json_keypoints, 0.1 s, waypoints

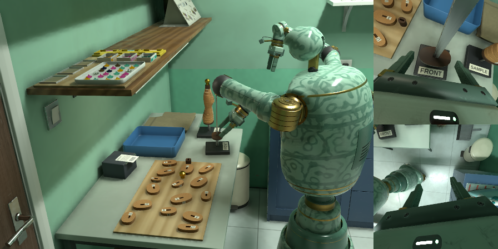R 481 -434 322, 11 23 -97, 70 -71 -9, 70. L 504 8 109, 57 42 -71, 59 -81 0, 102. Base. Camera -478 1397 843, 61 -70 -38, -77 -64 -5
{"right": {"points": [467.3, -462.0, 437.8, 449.7, -402.6, 325.6, 512.2, -466.3, 317.9]}, "left": {"points": [435.2, -42.0, 193.7, 539.8, -41.3, 109.0, 467.9, 57.3, 108.9]}, "base": [0.0, 0.0, 0.000]}

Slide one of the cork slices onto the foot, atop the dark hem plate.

{"right": {"points": [466.5, -461.4, 438.3, 449.1, -402.3, 326.1, 511.5, -466.1, 318.5]}, "left": {"points": [403.9, -35.0, 229.0, 501.9, -50.0, 137.9, 443.0, 56.9, 138.7]}, "base": [-0.1, -0.1, 0.000]}
